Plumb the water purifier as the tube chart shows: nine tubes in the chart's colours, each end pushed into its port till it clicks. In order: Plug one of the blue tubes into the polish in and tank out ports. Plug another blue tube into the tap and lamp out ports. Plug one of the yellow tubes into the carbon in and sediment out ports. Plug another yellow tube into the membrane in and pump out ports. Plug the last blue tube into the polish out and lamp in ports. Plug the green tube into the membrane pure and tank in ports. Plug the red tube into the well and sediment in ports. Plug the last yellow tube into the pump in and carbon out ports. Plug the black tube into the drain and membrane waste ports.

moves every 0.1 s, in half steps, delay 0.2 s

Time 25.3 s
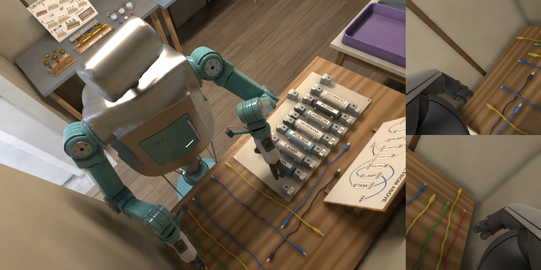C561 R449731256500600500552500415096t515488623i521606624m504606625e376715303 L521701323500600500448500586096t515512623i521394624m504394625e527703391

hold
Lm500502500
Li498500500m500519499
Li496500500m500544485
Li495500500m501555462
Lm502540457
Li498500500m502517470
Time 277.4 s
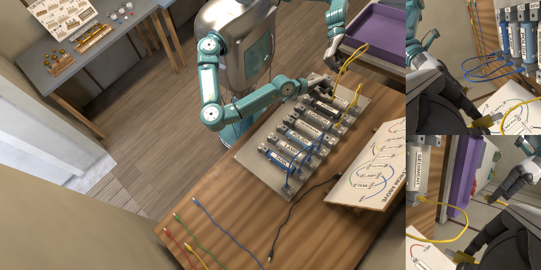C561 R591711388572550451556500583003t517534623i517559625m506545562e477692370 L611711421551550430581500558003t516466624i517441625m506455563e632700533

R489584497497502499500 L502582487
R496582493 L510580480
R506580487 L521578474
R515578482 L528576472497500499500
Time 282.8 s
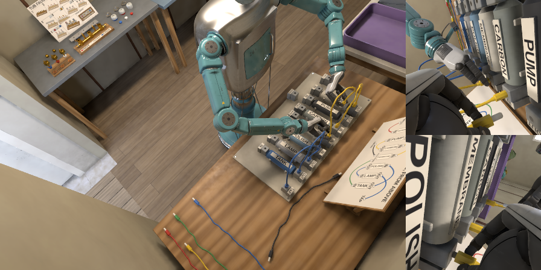C561 R599765376571548449558501582006t515532624i517561625m506545562e486712377 L620751408550548428582500558003t516466624i517441625m506455563e625715526

R504472501515500520500
R503476501515502518500
R499486498508502512500i500501500m500500502
hold
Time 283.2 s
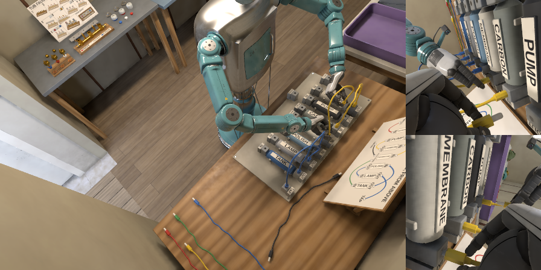C561 R600762376566559453557500582008t515531624i516562625m506545562e491699373 L620751408550548428582500558003t516466624i517441625m506455563e625715526

Rt500499501i499502500m500499507
Rm500497506
Rm500499507
Rm500500505
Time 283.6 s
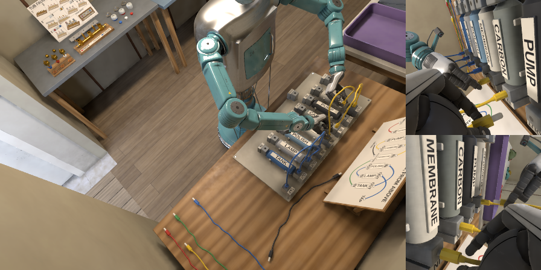C561 R599760376563564455558500581009t515530624i516563625m506545566e495692372 L620751408550548428582500558003t516466624i517441625m506455563e625715526

hold
Rt500504500i500497500m500500502
Rt500506500i500495500
Ri500495500
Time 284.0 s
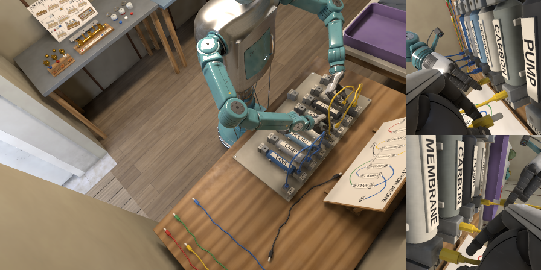C561 R600760376563564455558500581009t515530625i515564625m506543573e495692372 L620751408550548428582500558003t516466624i517441625m506455563e625715526

Rt500505500i500494500
Rt500505500i501494500
Rt500505500i501494500
Rt500500499i501494500
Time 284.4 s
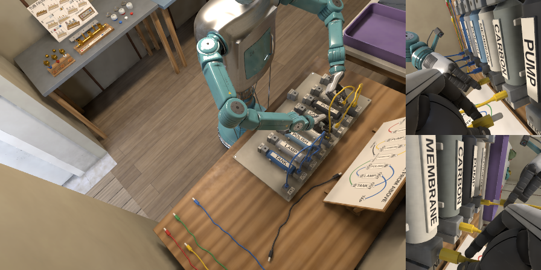C561 R600760376563564455558500581001t515535625i516559626m506543574e495692372 L620751408550548428582500558003t516466624i517441625m506455563e625715526

Rt501505499i501495499
Rt501510497i501491497m500500498
Rt501514496i502489496m500500497
Rm500500497
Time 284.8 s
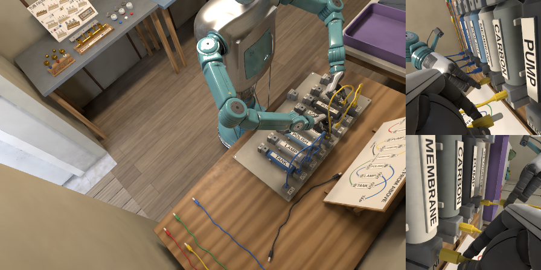C561 R600760376563564455558500581000t515536625i516554626m506543574e495692372 L620751408550548428582500558003t516466624i517441625m506455563e625715526

Rm500500497
Rm500500497
R500504500m500500497
R498508501m500500497
R496514499
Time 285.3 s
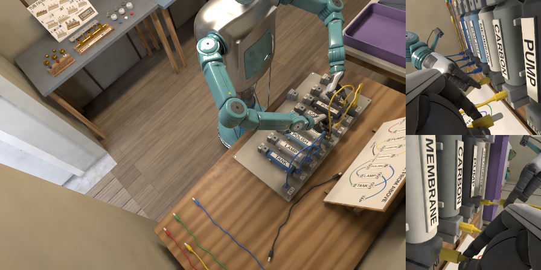C561 R600760376563564455558500581000t515538625i517555626m506543569e495692372 L620751408550548428582500558003t516466624i517441625m506455563e625715526

R495522497t502513496i502487495m500500497
R492528496m500500497
R490532495
R490534495m500501498
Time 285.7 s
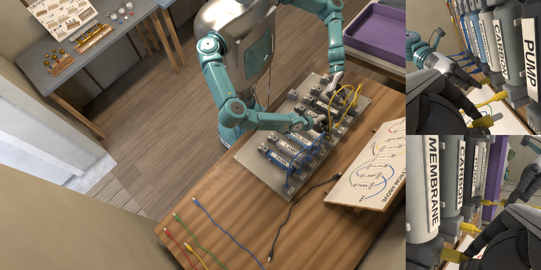C561 R600761376564563455558500582000t514539624i517555626m506543566e495693372 L620751408550548428582500558003t516466624i517441625m506455563e625715526

R490536495 Li501515495
R488536496
R487538494
hold
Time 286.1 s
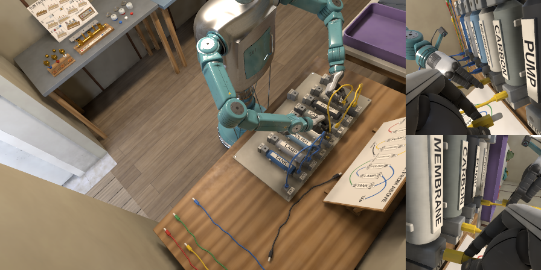C561 R599762376565562455557499582000t511540624i516556626m506544563e495694373 L620751408551548428582500558003t516465624i516441626m506455563e625715526

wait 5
Lt501484494i503517494
L501502497
hold
hold
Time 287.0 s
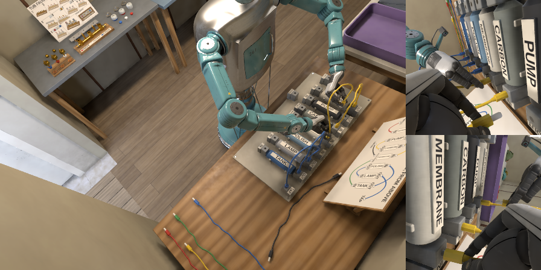C561 R599762376565561456557498582000t511541624i516557627m506544563e494694373 L620751408550548428582500558003t516465624i516440626m506455562e625715526

hold
hold
R488538489
R489538485
R489538485
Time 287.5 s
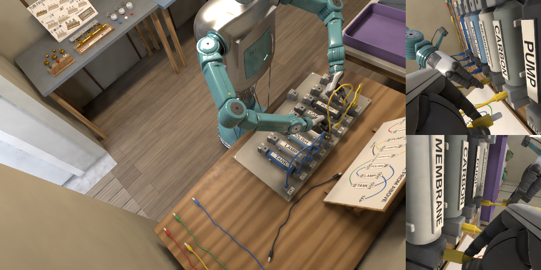C561 R599762376565561456557498582000t511541624i516557627m506544563e494694373 L620751409551547428582500558003t516465624i516440626m506455562e625715526

R487532487
R487532492
R487532494 Lt500484494
R488532496
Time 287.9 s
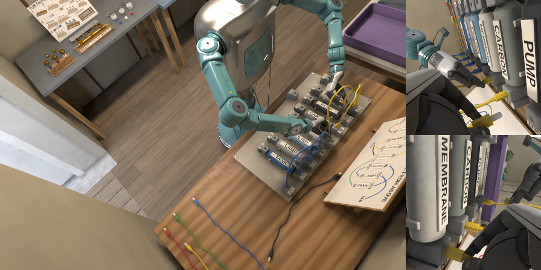C561 R599763375565562456557498582000t511542624i516558627m506544563e496692373 L620751409551548428582500558003t516465624i516440626m506455562e625715526

R491532497
R492532496
R494532494
R492532490
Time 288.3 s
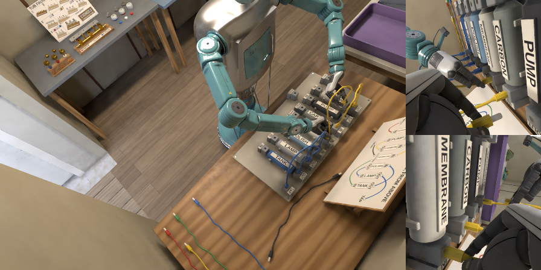C561 R599763375565562456558498582000t511541624i516558627m506544563e495693373 L620751408550548428582500558003t515465624i516440626m506455562e625715526

hold
R491532491
R489532493
hold
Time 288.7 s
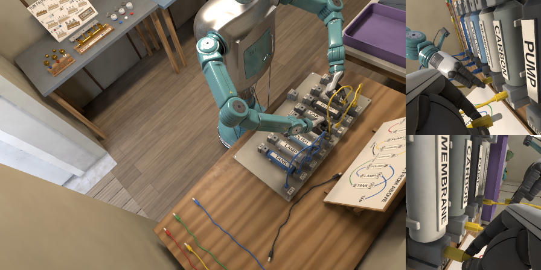C561 R599763375565562456557498582000t511542624i516558627m506544563e496692373 L620751409551547428582500558003t515465624i516440626m506455562e625715526

hold
hold
hold
hold
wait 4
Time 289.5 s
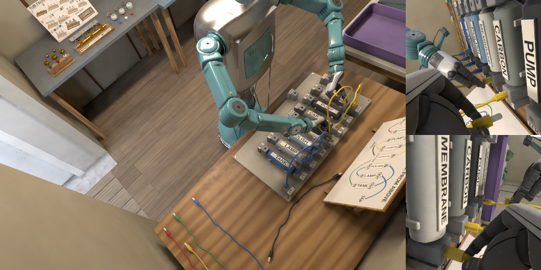C561 R599763375565562456557498582000t511542624i516558627m506544563e496693373 L620751409550548428582500558003t515465624i516440626m506455562e625715526

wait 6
R491530492i502484495m500501500
R492526494t505505498i502489496m500500502
R494520496499500504500t504494500i500500498m500497504 L506506492501502502500
R495512497499500503500t504485501i500510499m500499506 L510512486
R493504504t503483501i499511499m500500509 L517518482503500503500
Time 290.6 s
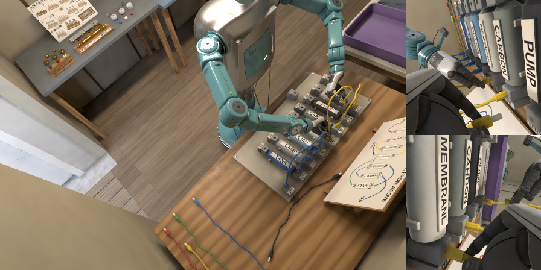C561 R599763375565562456558498582000t511541624i516558627m507544564e496693373 L620751408550548428582501557002t515465624i516440626m506455562e625715526

R489492512500500500500i500511499 L520524478503500503500
R479476520t500495500 L520528478503500503500
R465472527499500498500i500501500 L519526481
R453464528499500498500 L515518487
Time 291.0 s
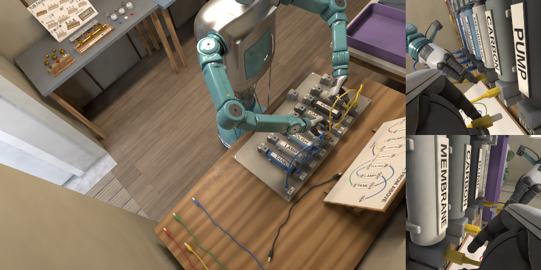C561 R598763376564562456558499582016t515525624i515569625m507543573e493695372 L623754405549550428582501557002t515465624i516440626m506455562e626712521

R447456530e424520500 L508512491
R448450526i500499500e432504499 L505506496
R453450518
R467460509 L500502500
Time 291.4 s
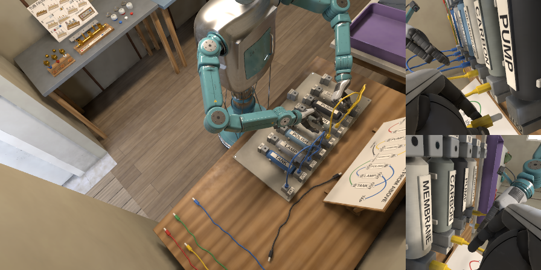C561 R587753383565562455557499582018t515524624i515570625m507544574e478701372 L626759401548551429582502557002t515465624i516440626m506455562e627708516

R480474503
R492488501
R498498501
hold
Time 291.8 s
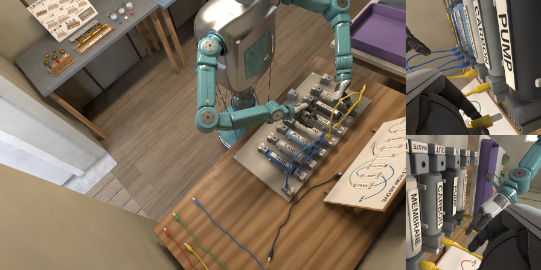C561 R581746384565561455557499582018t515524624i515570625m507544574e469698371 L626759401548551429582502557002t515465624i516440626m506455562e627707515

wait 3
L498502501
R499502498
Lt500485495i503518493
hold
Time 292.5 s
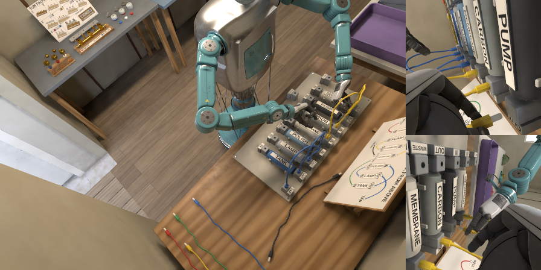C561 R580745384565562456557498582018t515524624i515570625m507544574e468698371 L626759401549551429582501557002t515465624i516440626m506455562e627708515

hold
hold
hold
hold
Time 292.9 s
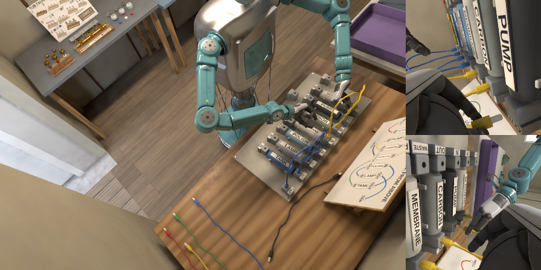C561 R580746384565562456557498582018t515524624i515570625m507544574e468697371 L626759401549551429582501557003t514466624i516441626m506455562e627708515

hold
hold
hold
Lt502484495i503517494
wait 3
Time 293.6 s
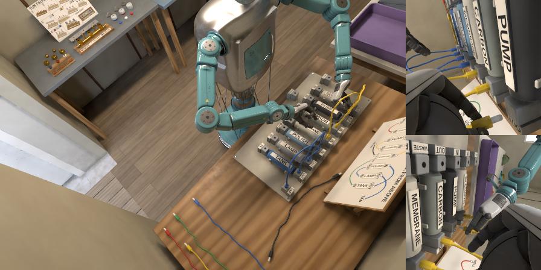C561 R580746384565562456557498582018t515524624i515570625m507544574e468697371 L626759401549551429582501557003t514466624i516441626m506455562e627708515

hold
L500504500499500503500
L501508502496500506500
L499508503495500504500
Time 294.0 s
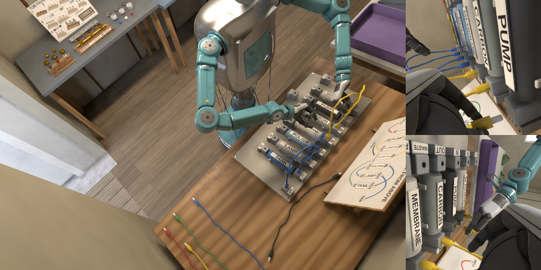C561 R580746384565562456557498582018t515524624i515570625m507544574e468698371 L626759401548551429582502557003t514466624i516441626m506455562e627708515

L499506503497500503500t503483494
L501504502
L500502500498500501500
hold
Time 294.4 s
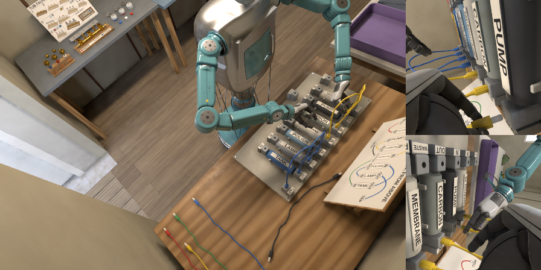C561 R580746384565562456557498582018t515524624i515570625m507544574e468698371 L626761402547550427582506557003t514466624i516441626m506455562e627707515

L500500500
hold
hold
hold
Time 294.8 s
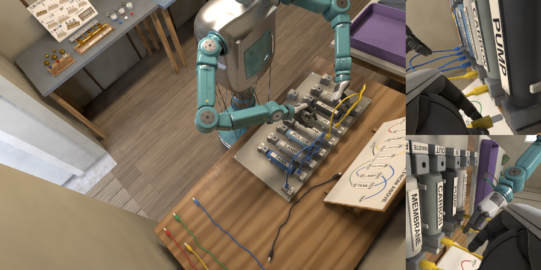C561 R580746384565562456557498582018t515524624i515570625m507544574e468698371 L626761402547550427582506557003t515466624i516441626m506455562e627707515

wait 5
L500502500497500499500
L500506500
L498512501
L498514501
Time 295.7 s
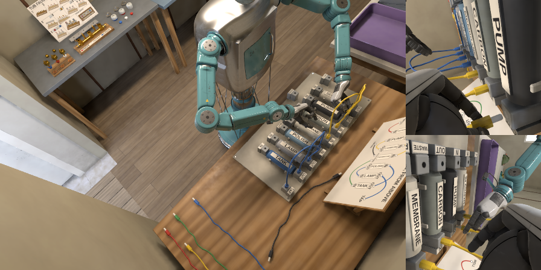C561 R580746384565562456557498582018t515524624i515570625m507544574e468698371 L626761402547550427582506557003t515466624i516441626m506455562e627708515

L500512500
L501512502
L501514504
L501516504t504484495
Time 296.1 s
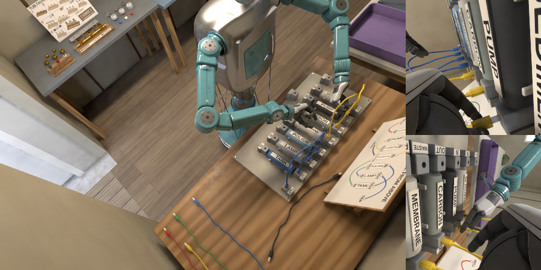C561 R580746384565562456557498582018t515524624i515570625m507544574e468698371 L626763402547549426582507557003t515466624i516441626m506455562e626709515

L503518503
hold
hold
hold
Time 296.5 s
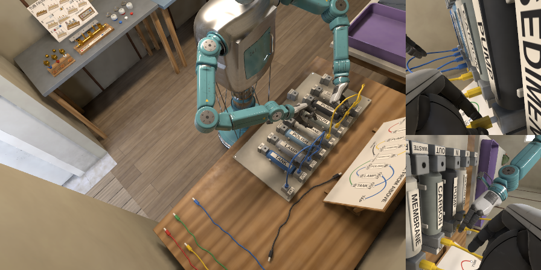C561 R580746384565561456557498582018t515524624i515570625m507544574e468698371 L626765402547548426582507557003t514465624i516441626m506455562e626709514

hold
L501506502t502492497i501509497
L501504502t500501500i500501500
L500500500i500499500
L499494498503502501500t500501500i500499500
L499484496512504504500t500502500i500498500
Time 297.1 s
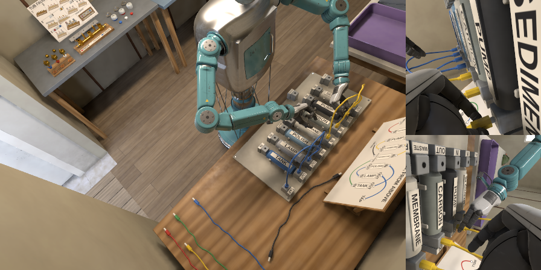C561 R580746384565562456557498582018t515524624i515570625m507544574e468698371 L626765402547548426582507557004t514466624i515440626m506455562e626709514

L498476494523506505500t500502500i500497500
L496474495525506506500t500503500
L501478497523504507500
L504486501516500503500i500499500m500500501
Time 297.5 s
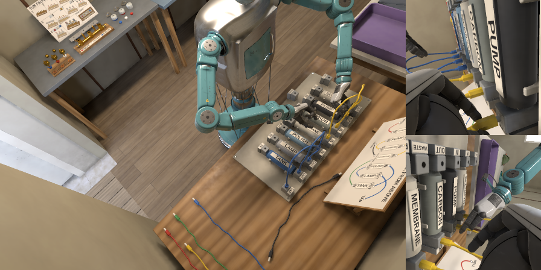C561 R580746384565562456557499582018t515524624i515570625m507544574e468698371 L625763401544556429584504555008t514469624i516438626m506455562e629698509

Lt501500500m500500502
R501500502 Li500500499m500501507
Lm500501505
Lm500501507
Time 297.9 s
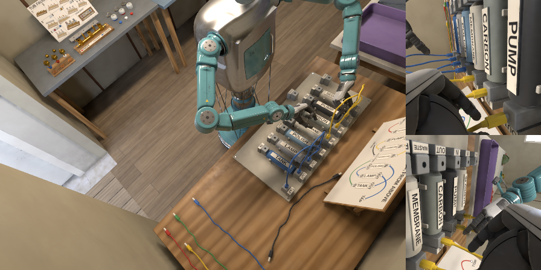C561 R580746384565562456557498582018t515524624i515570625m507544574e468698371 L626760401542564436584500554011t514471624i516436626m506455563e628684501

Lt500497500i499502500m500500506
Lt500495500i500504500
hold
Lt500496500i500505500
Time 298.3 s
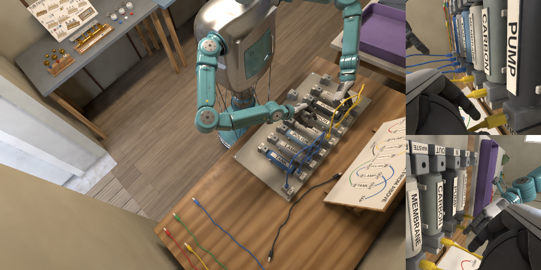C561 R580746384565562456557498582018t515524624i515570625m507544574e468698371 L626760401542564436584500554009t515470624i515436625m507457572e628684501

Lt500496500i500504500
Lt500496500i500504500
Lt500496500i501505500
Lt500495500
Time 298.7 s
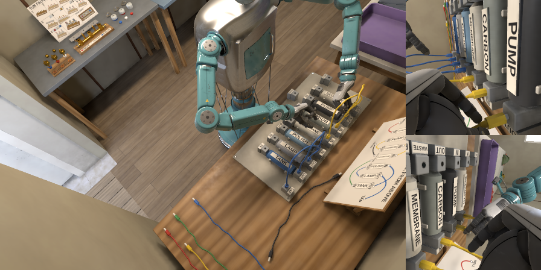C561 R580746384565562456557498582018t515524624i515570625m507544574e468698371 L626760401542564436584500554002t515465624i516441625m507456574e628684501

Lt500498499i500503499
Lt501492498i501507498m500500499
Lt501490497i501510497m500500497
hold
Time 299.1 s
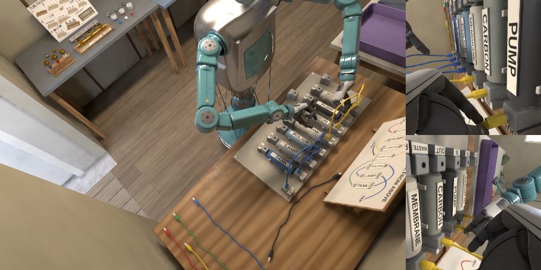C561 R580746384565562456557498582018t515524624i515570625m507544574e468698371 L626760402542564436584500554000t515463625i516444626m507456574e628684501

Lt501490497m500500497
L502504499m500500497
L501508502i502510497m500500497
L501514504t502489496i502510496m500500497
L504522505t502488496i502511496m500500497
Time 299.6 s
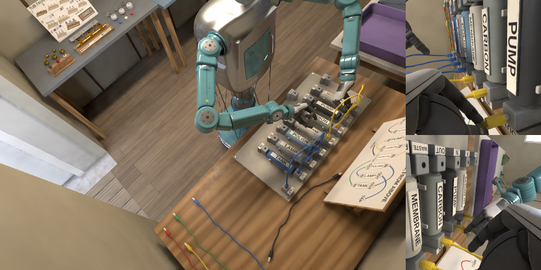C561 R580746384565562456557498582018t515524624i515570625m507544574e468698371 L626760401541564435584500554000t514463625i516444626m507456569e628684501

L504528507t502487496i502512496m500500497
L503530508m500500497
L505532509m500500497
L505534509
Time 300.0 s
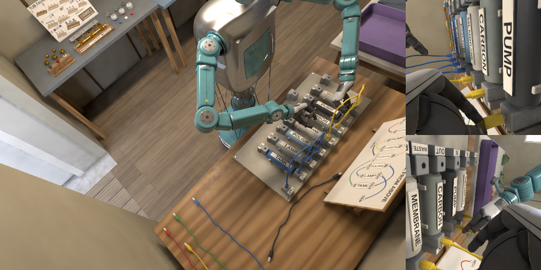C561 R580746384565561456557498582018t515524624i515570625m507544574e468698371 L626761402541563434584501554000t513461624i516443626m507456565e628685501

L505536509
L506536511
L508536510
hold
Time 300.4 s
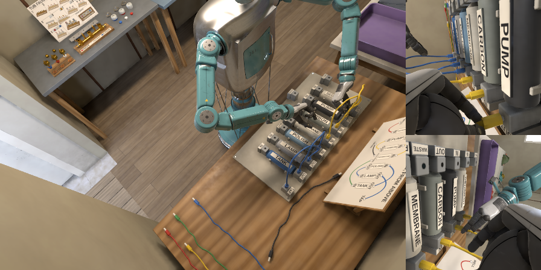C561 R580746385565561456557498582018t515524624i515570625m507544574e468698371 L626762402541562434584501554000t511460624i516442627m507456563e628687502

hold
L508536512
L511538515
L513532513
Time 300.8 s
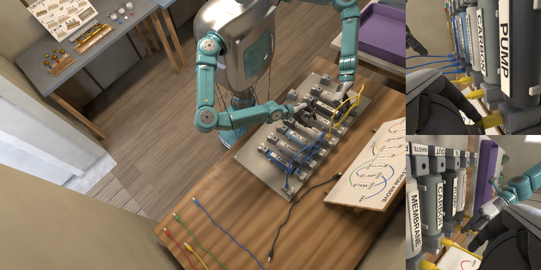C561 R580746385565561456557498582018t515524624i515570625m507544574e468698371 L626762402541562433584502553000t511460624i516442627m507456563e628687502

L511534513
Lt504495498i502512496m500499501
L506534513
L504534511t504495499m500500503
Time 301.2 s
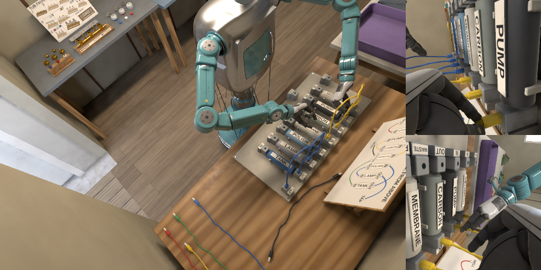C561 R580745384565561456557498582018t515524624i515570625m507544574e468698371 L626763403541562433585502553000t511459624i515441627m507456563e629687502

L503534509
L504532507t504494499
L506532506
L509532508m500500501
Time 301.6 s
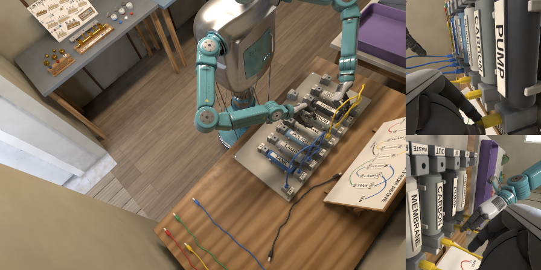C561 R580746385565561456557498582018t515524624i515570625m507544574e468698371 L626763403541562433584502554000t512460624i515441627m507456566e629688503

L511532509e494496483
L509532509e495498485
L508532510e496506495
Le497510497
